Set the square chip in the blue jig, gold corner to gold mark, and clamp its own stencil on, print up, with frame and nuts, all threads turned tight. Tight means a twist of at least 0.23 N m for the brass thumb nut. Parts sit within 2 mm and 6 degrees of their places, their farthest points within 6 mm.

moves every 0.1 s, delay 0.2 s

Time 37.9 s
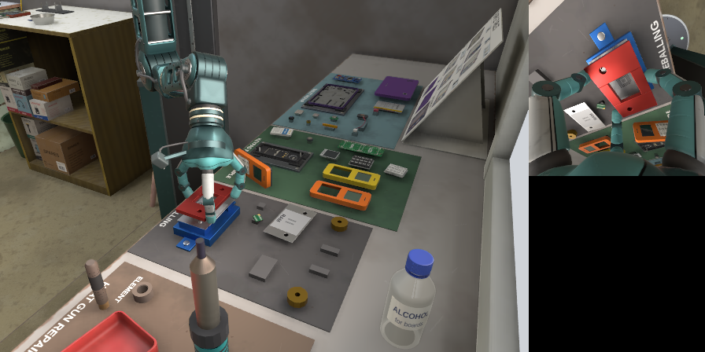C532 R477612412500600501495499600085t500451653i546526652m457525652e443569483

R500508500m509499499
R500506500t500503500i494496500m505500500
Rt500499500i500500501m500500501
Ri501500500m499500500
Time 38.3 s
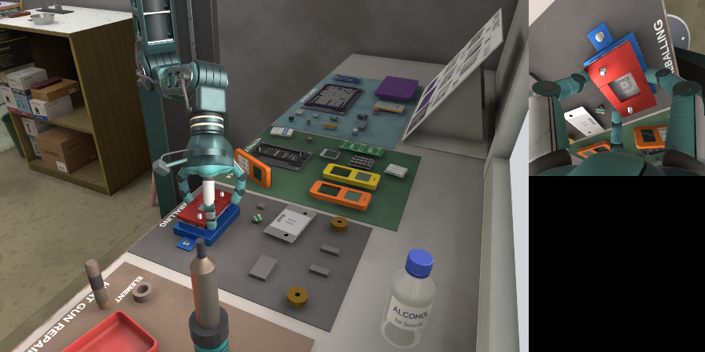C532 R477616412500600501495499600085t500450653i546527652m457525652e443569484

Rt500498500i501501500m499501500
Rt500498500i501501500m498501500
Rt500497500i502501500m497502500
Rt500494500i504502500m495503500
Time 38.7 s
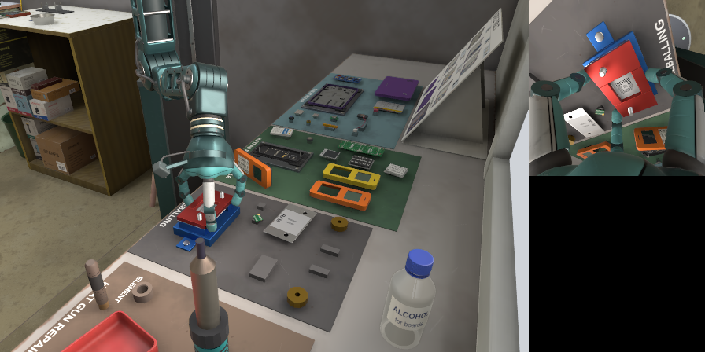C532 R477617412500600501495499600090t500448653i548528653m455526653e443569484

hold
Ri501501500
Ri499499500
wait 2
R500492500499500500500
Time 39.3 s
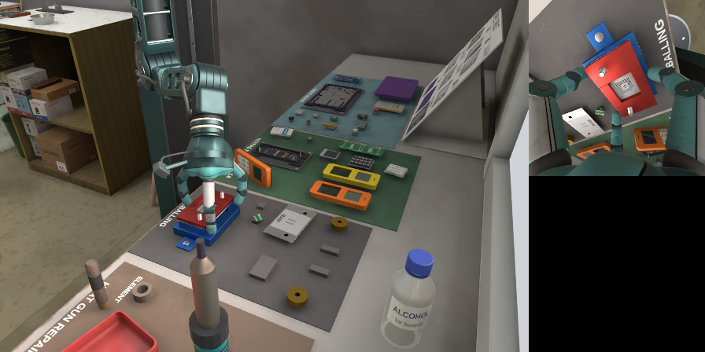C532 R477617412500600501495499600098t500443653i550529653m451528653e443569484

R503485500t500503500i498499500m502499500
R518483500499500499500t500508500i494496500m507496500
R535485499t500511500i490494500m510494500
R547491498t500511500i490494500m510494500
R552497498t500511500i490494500m510494500
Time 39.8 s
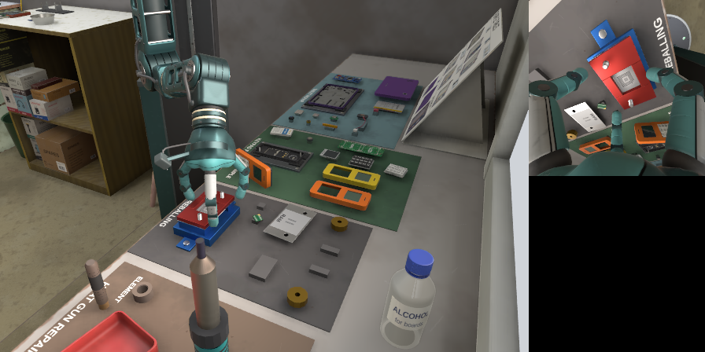C532 R482611412501600500495500600089t500447653i547527653m454526653e445569480

R554500498t500512500i489494500m511494500
R554500499t500512500i489494500m511494500
R552500499t500504499i496497499m504497499
R551500499t500514496i483490494m517490494
